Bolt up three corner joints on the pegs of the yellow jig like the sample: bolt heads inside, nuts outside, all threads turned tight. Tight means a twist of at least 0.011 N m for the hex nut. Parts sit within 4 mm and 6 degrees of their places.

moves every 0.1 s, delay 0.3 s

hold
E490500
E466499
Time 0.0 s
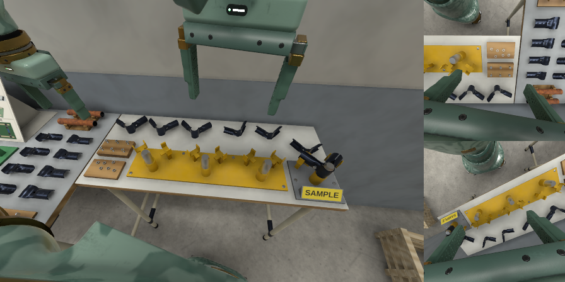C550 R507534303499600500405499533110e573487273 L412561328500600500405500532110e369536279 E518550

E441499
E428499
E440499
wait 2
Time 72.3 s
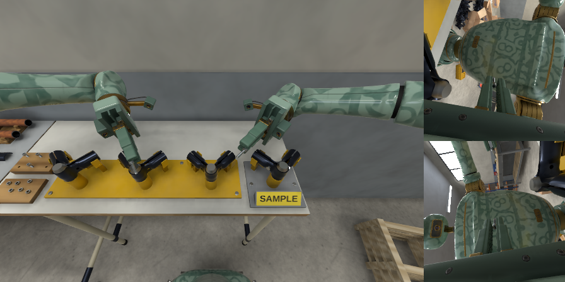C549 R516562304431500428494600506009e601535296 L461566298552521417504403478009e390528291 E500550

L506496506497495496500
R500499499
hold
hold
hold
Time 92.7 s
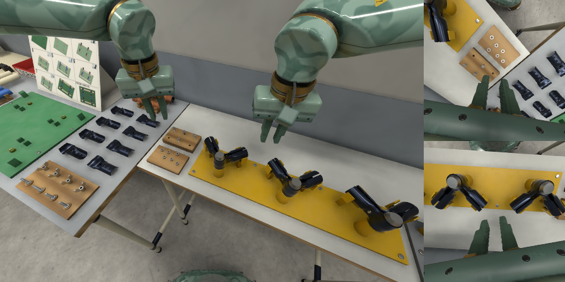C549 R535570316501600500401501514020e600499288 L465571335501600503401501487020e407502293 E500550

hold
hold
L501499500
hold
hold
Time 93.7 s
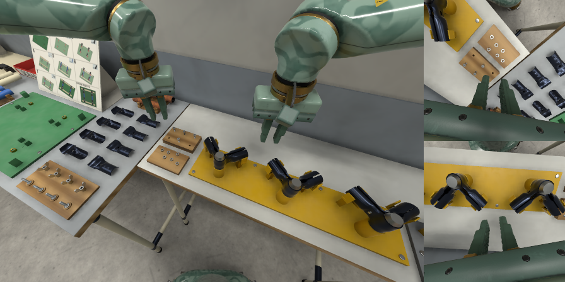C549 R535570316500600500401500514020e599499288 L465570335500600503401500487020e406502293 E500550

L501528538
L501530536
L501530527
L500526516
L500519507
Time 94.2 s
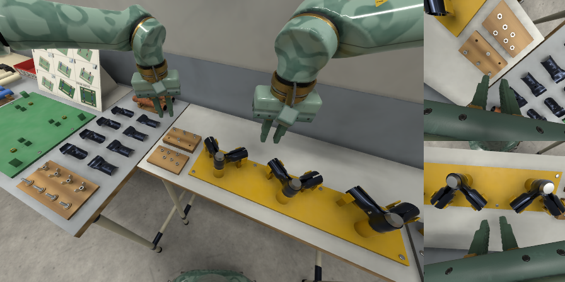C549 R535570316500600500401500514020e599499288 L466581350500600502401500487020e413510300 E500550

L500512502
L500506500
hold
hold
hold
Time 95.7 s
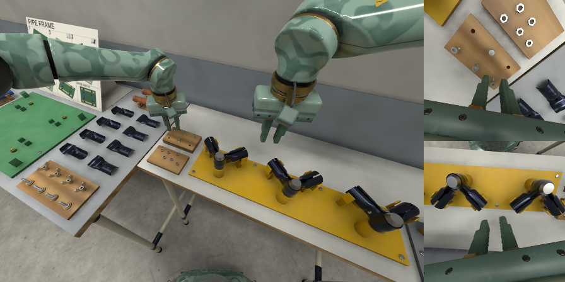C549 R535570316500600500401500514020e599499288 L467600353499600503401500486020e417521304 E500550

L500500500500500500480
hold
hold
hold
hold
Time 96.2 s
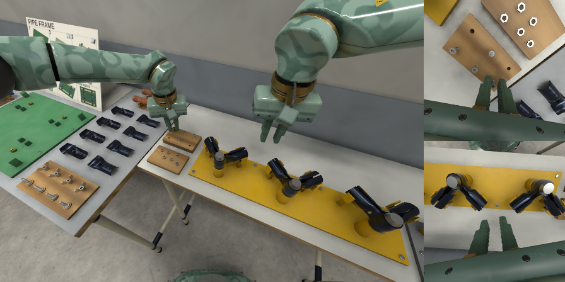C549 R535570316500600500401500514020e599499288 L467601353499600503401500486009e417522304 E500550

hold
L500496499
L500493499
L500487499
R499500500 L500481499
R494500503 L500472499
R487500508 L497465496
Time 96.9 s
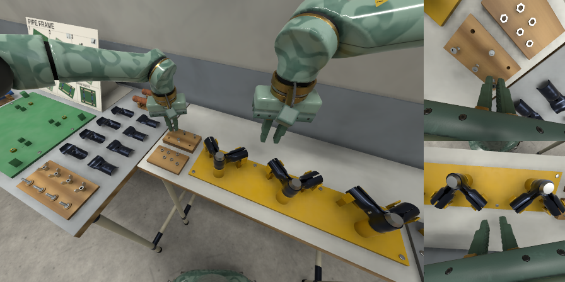C549 R535570316500600500401500514020e599499288 L467600353499600503401500486008e417521304 E500550

R475501516 L489464488
R464502524501500500500 L479467479
R457502529 L468474468499500500500
R454503531502500500500 L460481460498500500500
R452503531 L457485456
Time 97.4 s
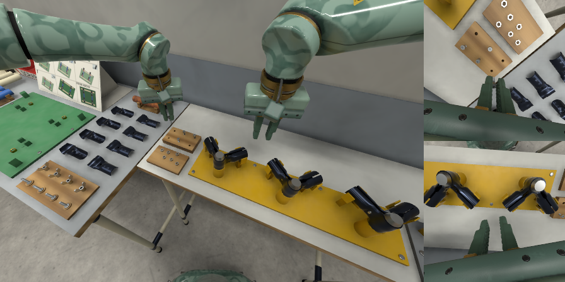C549 R529570320500600500401500514020e592499292 L464585351499600503401500487008e413512301 E500550

R452504531 L456487454498500500500
R454508530502500500500 L458488456
R457514528 L462489460498500500500
R464523522 L471492470
R472532516 L481495480
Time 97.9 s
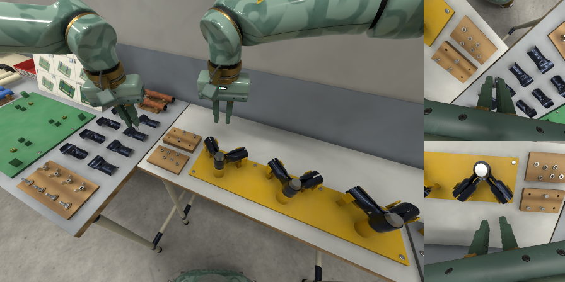C549 R505572337501600501401501514020e566504302 L444574330500600503401500487008e389505283 E500550

R482535510 L491498490498500501500
R490532505 L497499496
R496522502
R499513500
R500506499
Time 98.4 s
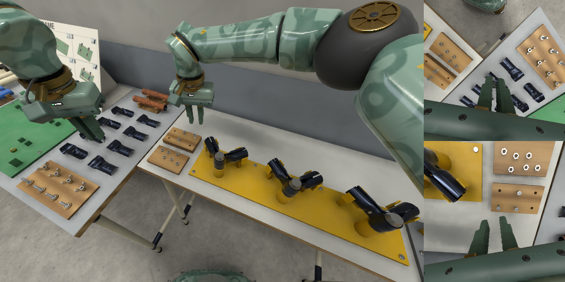C549 R487586348501600502401501514020e544518304 L431570317500600500401500487008e377507269 E500550

hold
hold
hold
hold
hold
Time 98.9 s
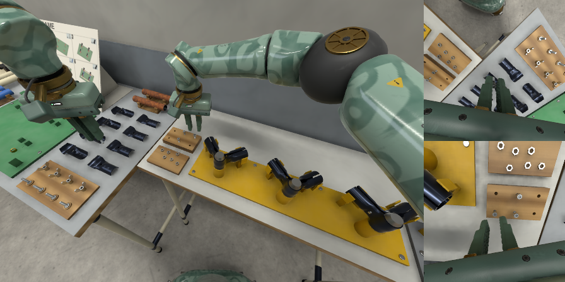C549 R486593348501600503401500514020e542522305 L430570317500600500401500487008e377507269 E500550

R501499500
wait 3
R499504496
R498508493
R498512492
R498513494
R498510496500500501500
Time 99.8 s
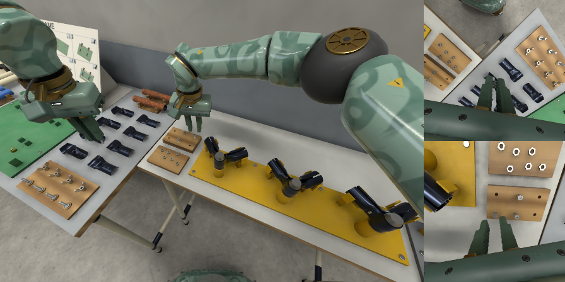C549 R486594347501600503401500514020e543522305 L430570317500600500401500487008e377507269 E500550

R499506498
R500503499
hold
hold
R500499500500500500480
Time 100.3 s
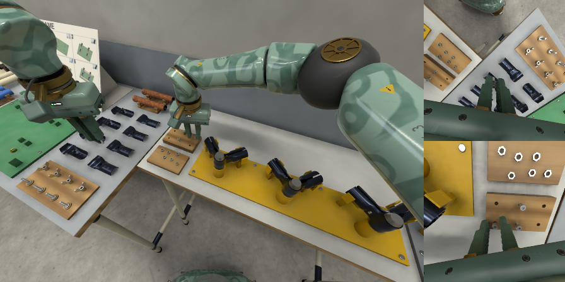C549 R485599345500600503401500514020e543525305 L430570317500600500401500487008e377507269 E500550

hold
hold
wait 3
R501497499
R501493499
R500487500
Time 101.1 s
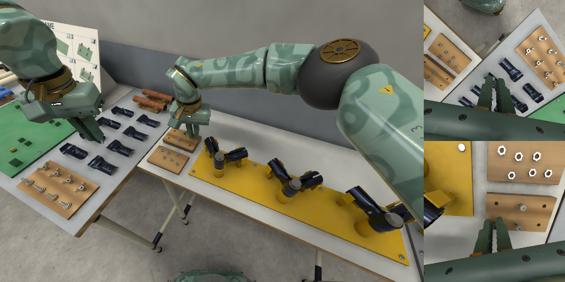C549 R485599345500600503401500514009e543525305 L430570317500600500401500487008e377507269 E500550

R500480500
R500470500
R501462499
R500456499
R500455500500501499500
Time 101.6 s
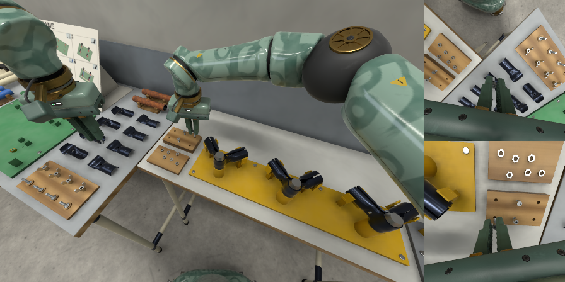C549 R485592345500600503401500514009e544522305 L430570317500600500401500487008e377507269 E500550

R500464500
R500476499500500500500
R500488500
hold
hold
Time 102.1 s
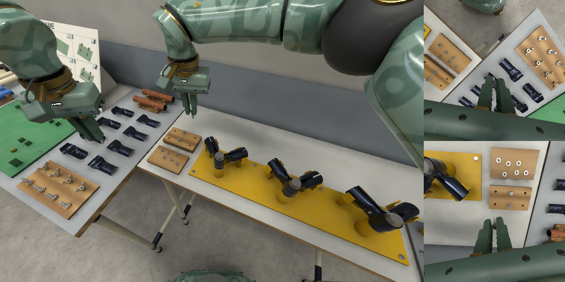C549 R485572345501600503401500515009e543510302 L430570317500600500401500487008e377507269 E500550

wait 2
B500499496
B500498485
B500495470
B500492454
B500490443
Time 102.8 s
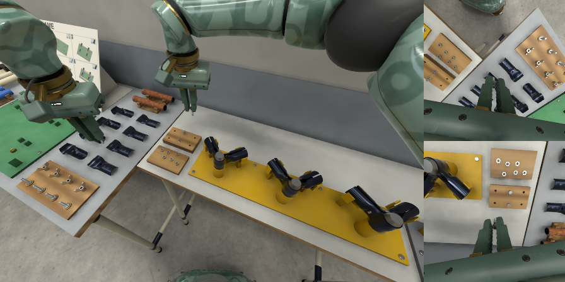C549 R485570345500600503401500515009e544509302 L430570317500600500401500487008e377507269 E500550

B500490435
B500489431
B500489432
B500489435
B500490443
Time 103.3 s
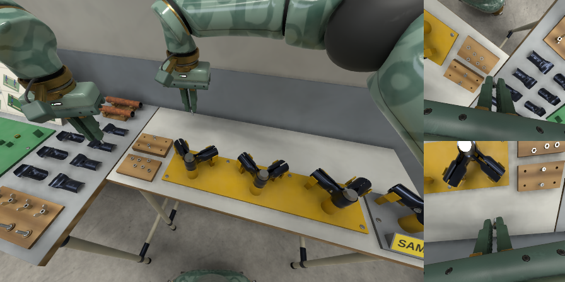C549 R485570345500600503401500515009e543509302 L430570317500600500401500487008e377507269 E500550

B500492455
B500495470
L499500499501500499500 B500498486
hold
hold
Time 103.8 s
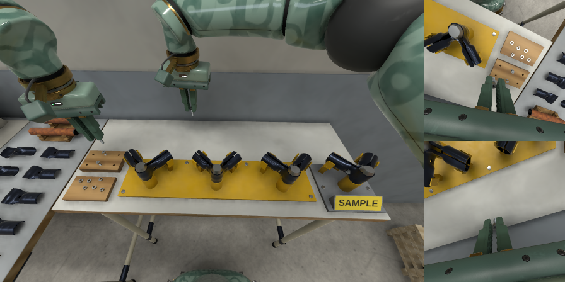C549 R485570345500600503401499515009e543509302 L430570317499600500401499487008e376506269 E500550

hold
hold
R501499499
hold
hold
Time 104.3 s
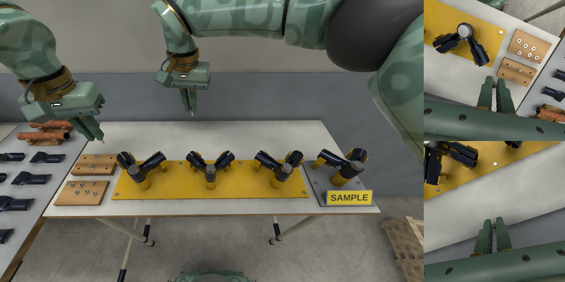C549 R485570345500600503401500515009e543509302 L431570317500600501401500487008e376507268 E500550

hold
R504499494496504499500 L503499498496496501500
R508499488491509497500 L505499496491492503500
R513499480484515495500 L509499493484486505500
R517499471477520493500 L513499490479481506500
R520498467473524492500 L516498489475478507500
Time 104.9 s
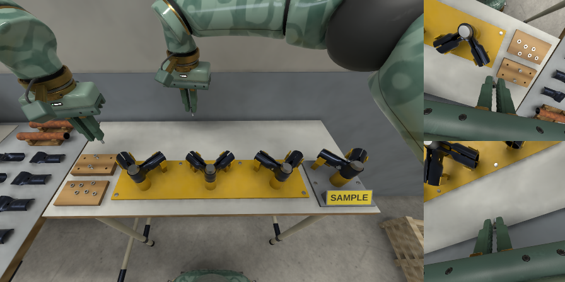C549 R486570344501600501401501517009e544508302 L431570317500600498401500484008e377506269 E500550

R520496464471526492500 L518498488473476508500
R520495463470527491500 L520497488472475508500
R519495464470526491500 L520496489473475508500
R518495464470526491500 L520495489473475508500e515521521
R518494464470527491500 L521495490472475508500
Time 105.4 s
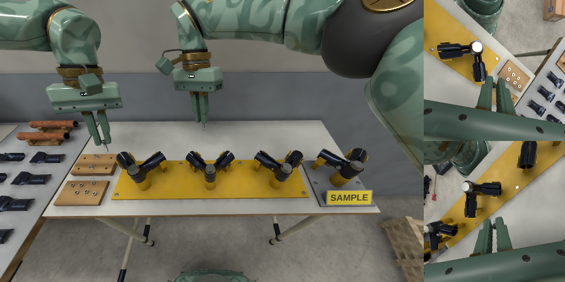C549 R494569329504591459416525547009e545512303 L438570312496591458414475455008e391503284 E500550

R517493466471527491500 L521495491472475507500
R517493467470526491500 L522495491472475508500
R517493468470526492500e555518496 L522494492472475508500
R516492470471527492500 L522494494473475508500
R515492471471527491500 L522495495473475508500
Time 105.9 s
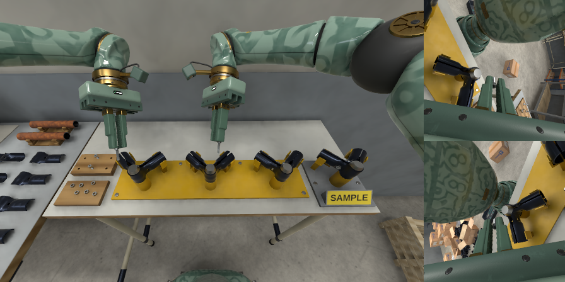C549 R504567311484557419450566556009e563520306 L449567306514558420446437445008e400513295 E500550

R514493473471526491500 L522495496473475508500
R510497482474523492500e543510481 L521495497474476507500
R504501496479519494500 L519496498477478507500e481516488
R495507514486513496500 L514498498482483505500e481515487
R486513530493507498500 L508499499489489503500e487510491
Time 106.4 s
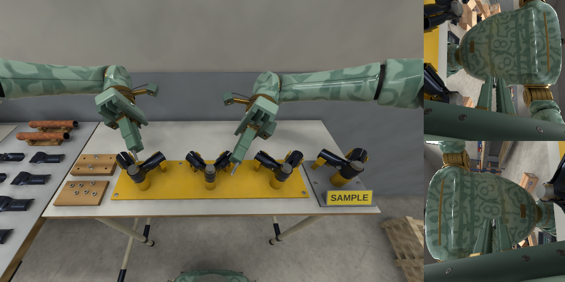C549 R512563295448515416484595527009e593528300 L461564303548518414481407469008e397525296 E500550

R480516540497503499500 L504499500495494502500
R479518543
R481520536
R484521527
R488522517
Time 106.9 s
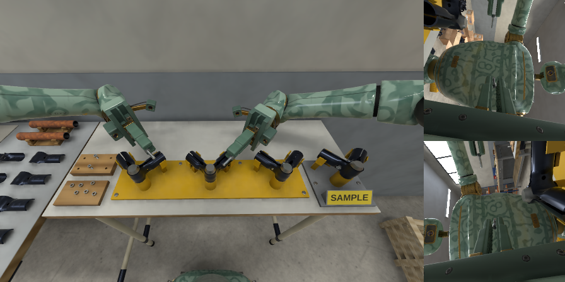C549 R508568305432500427494600506009e592535301 L468563303569500428494400494008e390531291 E500550

R492521509
R495516504500500500500
R497510502
R499505501
hold
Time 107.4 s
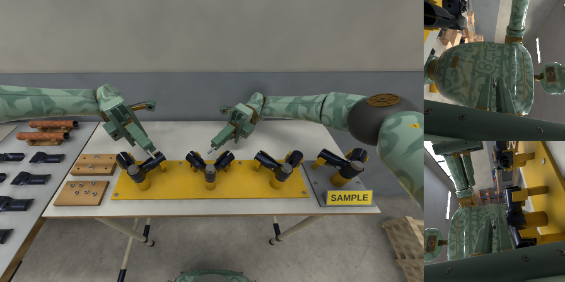C549 R501579319432500427494600506009e575547305 L468563303569501428494400494008e390530291 E500550

hold
R500504499e498499499
R500509498
R501513497501500499500
R501514497
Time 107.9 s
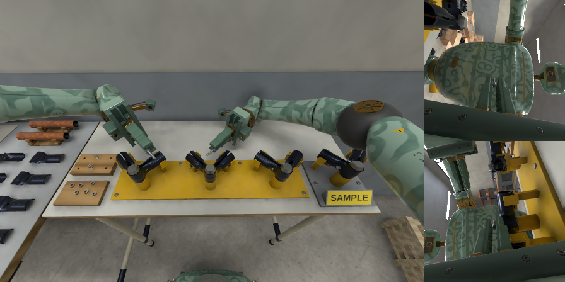C549 R500582320432500427494600506009e573550305 L468563303569501428494400494008e390530291 E500550

R500511497
R500506496
R500502497
R500500499
hold
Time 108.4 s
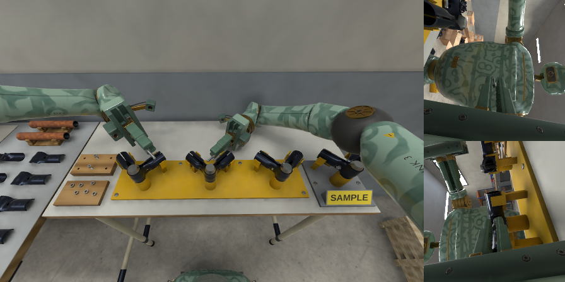C549 R500588319431501427495600507009e571553305 L468563303569501428494400494008e390531291 E500550

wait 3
R499499498
R498499496
R497499496
R497499496
R496499496
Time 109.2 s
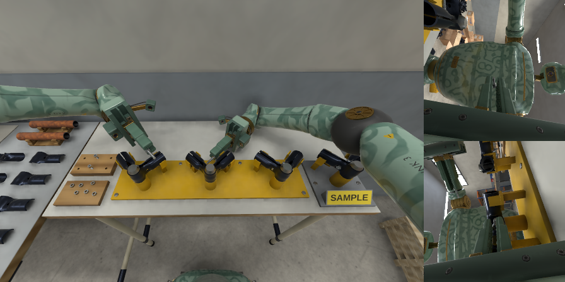C549 R500589318432501427495600507009e571553305 L468563303569501428494400494008e390531291 E500550

R496500496
R496500495
R497499495
R498499496
R498499496
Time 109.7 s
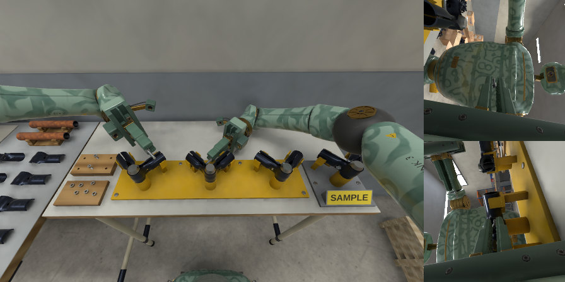C549 R498589316432502427495600507009e572552305 L468563303569501428494400494008e390531291 E500550

R497500496
R496500496
R497499496
R498499497
R498500497
